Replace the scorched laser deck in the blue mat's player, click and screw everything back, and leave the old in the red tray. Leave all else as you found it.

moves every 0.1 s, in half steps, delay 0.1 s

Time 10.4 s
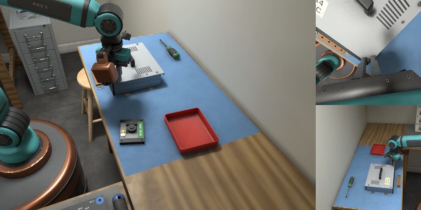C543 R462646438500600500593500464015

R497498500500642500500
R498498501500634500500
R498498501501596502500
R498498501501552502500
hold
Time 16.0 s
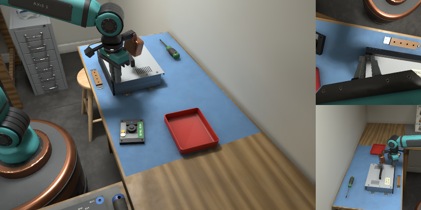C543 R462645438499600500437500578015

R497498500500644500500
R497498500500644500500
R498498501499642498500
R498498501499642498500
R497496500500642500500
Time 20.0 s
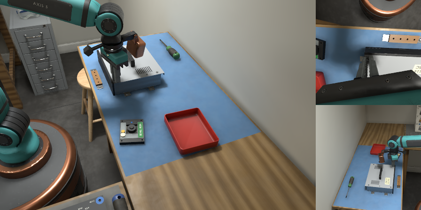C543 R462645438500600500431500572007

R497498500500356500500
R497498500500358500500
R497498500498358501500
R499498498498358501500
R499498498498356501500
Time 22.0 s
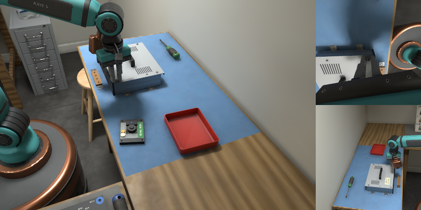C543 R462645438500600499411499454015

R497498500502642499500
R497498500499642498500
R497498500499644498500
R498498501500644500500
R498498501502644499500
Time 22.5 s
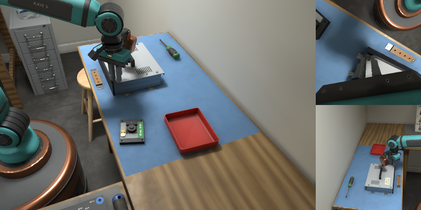C543 R462645438499600500416500554015

R498496501500642500500
R497496500499642498500
R497498500499642498500
R497498500499644498500
R498498501500644500500
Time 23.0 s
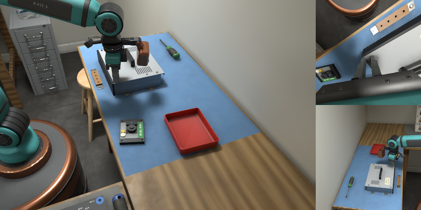C543 R462645438500600500494500600015

R498498501500644500500
R498498501500642500500
R497498500500642500500
R497498500500642500500
R499498498500642500500
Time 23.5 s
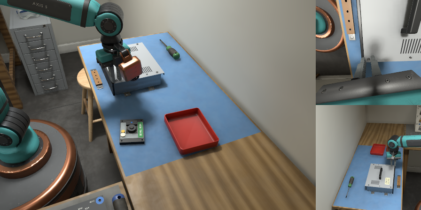C543 R461645438500600501589500546015

R500498500500642500500
R500498500498644501500
R498498501498644501500
R498498501500644500500
R497498500500642500500
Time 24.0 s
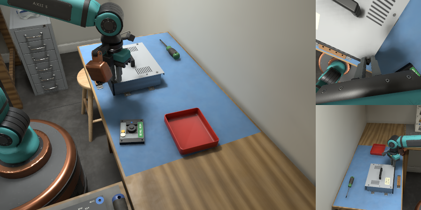C543 R462645438500600500589500455015

R497500500500634500500
R497500500500596500500
R498500501500552500500
hold
hold
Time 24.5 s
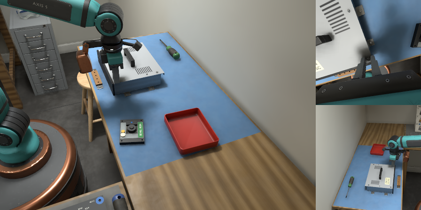C543 R462646438500600500527499404015

hold
hold
R497498500500456500485
R497496500500412500500
R497496500500374500500
R497496500500362500500
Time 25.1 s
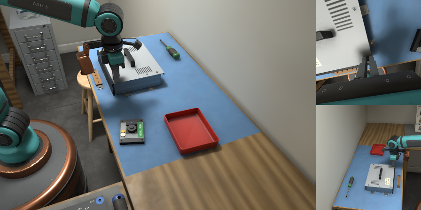C543 R462646438500600500544500410008

R497496500500358500500
R497496500500356500500
R497496500500356500500
R497498500500356500500
R497498500500358500500
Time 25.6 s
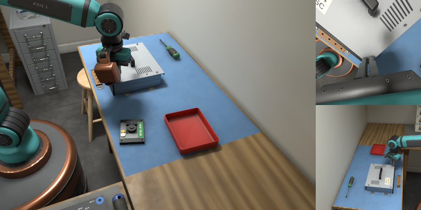C543 R462646438500600500600500491008

R497496500500358500500
R497498500500358500500
R497498500500356500500
R497498500500356500500
R497498500500356500500
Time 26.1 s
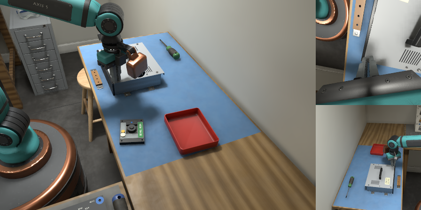C543 R462645438500600500557500582008

R497498500500358500500
R497498500500358500500
R497498500500358500500
R497498500501358502500
R497498500501356502500
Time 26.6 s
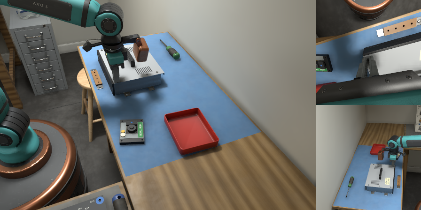C543 R462645438500600500458501591008

R497498500501356502500
R497498500500356500500
R497498500500358500500
R497498500500358500500
R497498500498358501500
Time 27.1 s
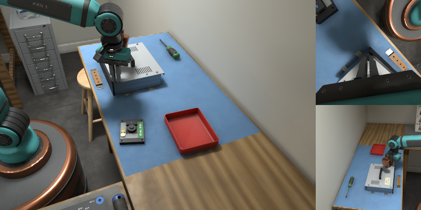C543 R462645438500600500400500509008

R497498500498356501500
R497498500498356501500
R497498500500356500500
R497496500500362500500
R497496500500400500500
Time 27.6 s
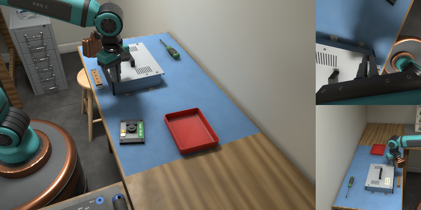C543 R462645438500600500443500418008

R497498500498446501500
hold
hold
hold
R497496500500544500510
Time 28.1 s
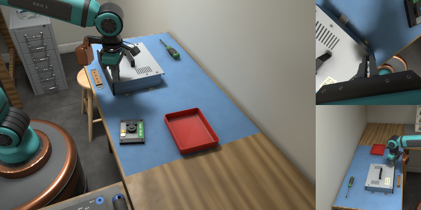C543 R462645438500600500483500401008

R497496500500590500507
R497496500500626500500
R499496498500636500500
R499496498500638500500
R499496498500638500500
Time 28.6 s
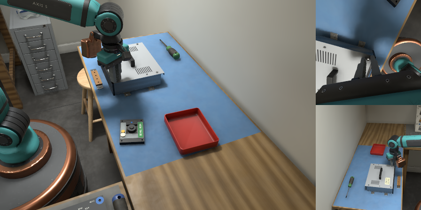C543 R461645438500600500438500421015

R497498500500638500500
R498498501500638500500
R498498501500638500500
R498498501500638500500
R497498500499638498500
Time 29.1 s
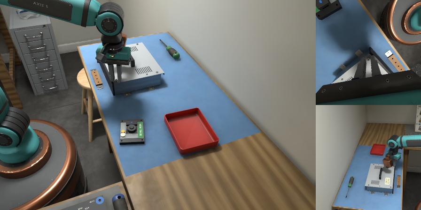C543 R462645438499600500402499520015

R497498500499638498500
R497498500499638498500
R497498500500638500500
R497498500500638500500
R498498501500638500500
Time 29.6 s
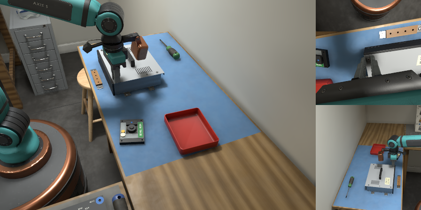C543 R462645438499600500465500594015

R498498501499638498500
R498498501499638498500
R497498500499638498500
R497498500500638500500
R497498500500638500500
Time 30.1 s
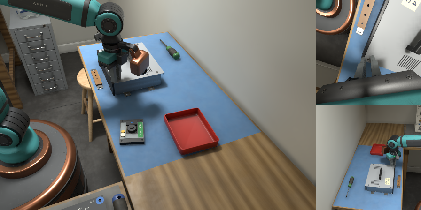C543 R462645438500600500561500579015

R498498501500638500500
R498498501500638500500
R498500501500636500500
R497500500500602500500
R499498498500558500500
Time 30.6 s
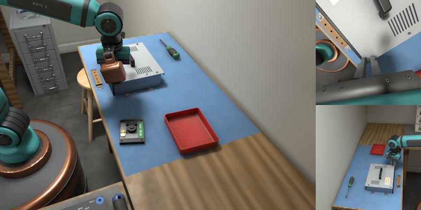C543 R462645438500600500600500500015

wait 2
R498498501
R498498501500500500500
hold
R497498500
R497498500500484500485
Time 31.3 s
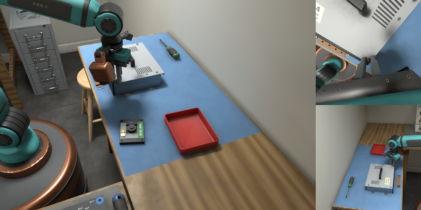C543 R462645438500600500594500465015

R497498500500442500500
R497498500500400500500
R497498500500372500500
R497498500500364500500
R497498500500362500500
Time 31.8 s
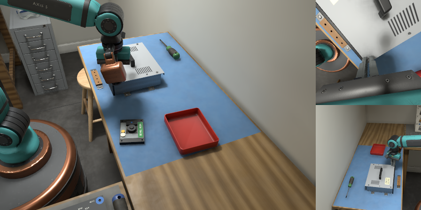C543 R462645438500600500600500500007

R497498500499362498500
R497498500499362498500
R497498500500362500500
R497498500500362500500
R497498500500362500500
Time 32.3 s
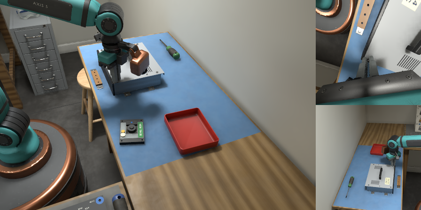C543 R462645438500600500544500590007

R497498500500362500500
R497498500500362500500
R497498500501362502500
R497498500501362502500
R497498500500362500500
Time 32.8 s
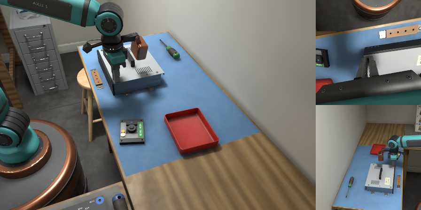C543 R462645438500600500447500585007

R497498500500362500500
R497496500500360500500
R499496498500360500500
R499496498500362500500
R499496498500362500500
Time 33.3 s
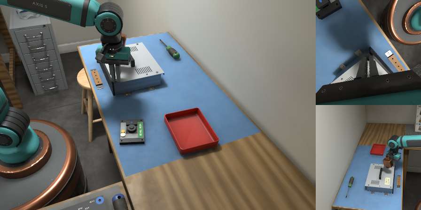C543 R462645438500600500400500500007

R497496500498362501500
R497496500498362501500
R497496500498362501500
R500496500500372500500
R500496500500410500500
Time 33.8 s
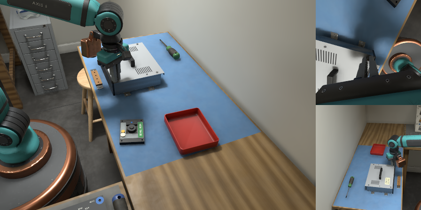C543 R461645438500600500447500415007

hold
hold
hold
hold
R497490500500542500500
